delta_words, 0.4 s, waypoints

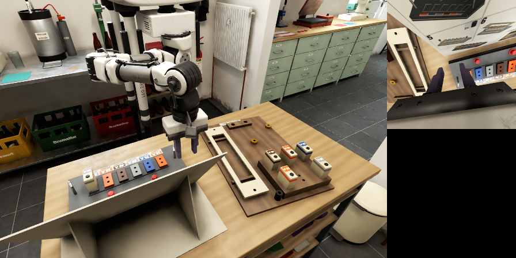R -26 410 444, 0 100 1, -91 0 -42, 38. Base. Camera 579, -1 60 80, 100 1 0

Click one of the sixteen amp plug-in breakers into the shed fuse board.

R right 146 down 9 near 3 cw 3 B500500500
